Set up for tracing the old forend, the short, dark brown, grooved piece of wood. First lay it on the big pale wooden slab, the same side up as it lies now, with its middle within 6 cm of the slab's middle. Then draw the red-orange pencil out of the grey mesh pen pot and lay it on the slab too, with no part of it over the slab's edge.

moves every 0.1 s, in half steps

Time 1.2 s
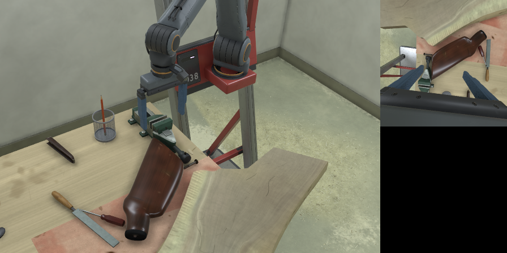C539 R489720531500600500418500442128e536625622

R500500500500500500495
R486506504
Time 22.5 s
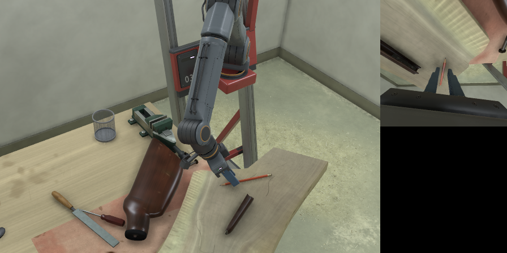C539 R548768514551585516471500596036e534646585

R493438499
R486424495500500500533
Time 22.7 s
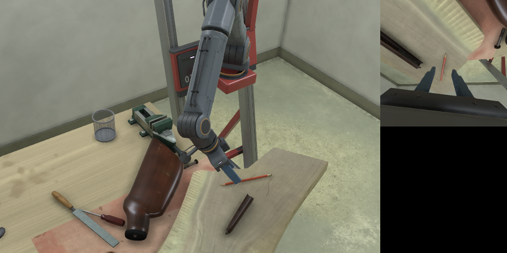C539 R547760514550585516471500596063e535644587

R475416491
R473424492
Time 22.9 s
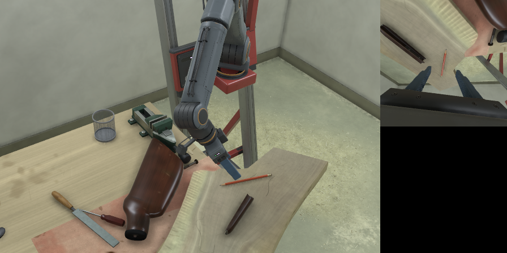C539 R545751513550585515471500596080e535642590

R477440493
R486458495
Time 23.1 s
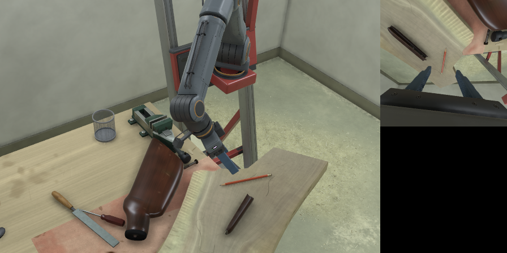C539 R542746512550585516471500596080e534640592

R491480498
hold
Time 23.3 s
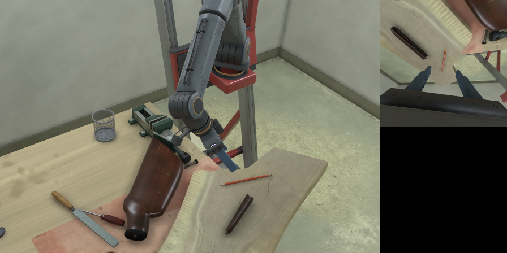C539 R542744512550585516471500596080e534640593

hold
R501500501
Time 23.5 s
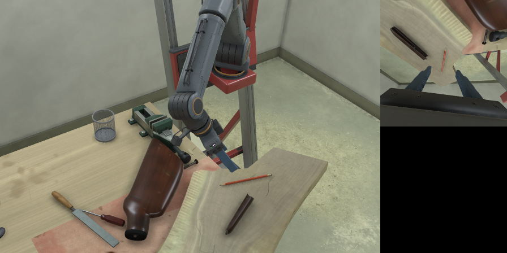C539 R542744512550585516471500596080e534640592

hold
hold
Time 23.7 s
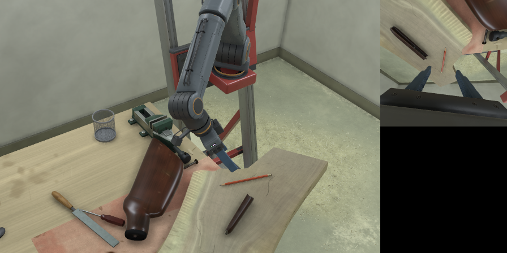C539 R542744512550585516471500596080e534640592

hold
hold
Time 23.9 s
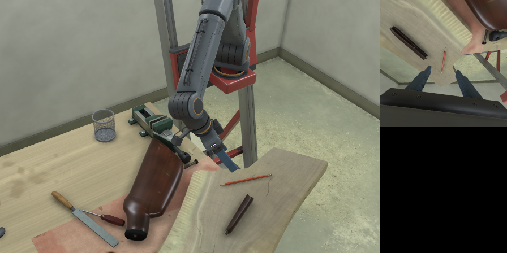C539 R542744512550585516471500596080e534640592

hold
hold
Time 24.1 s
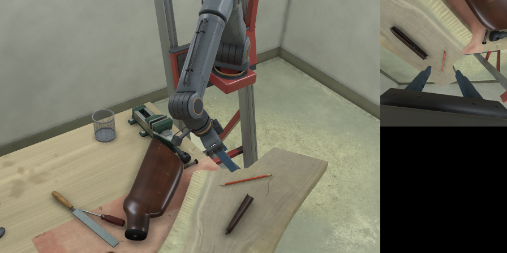C539 R542744512550585516471500596080e534640592

done
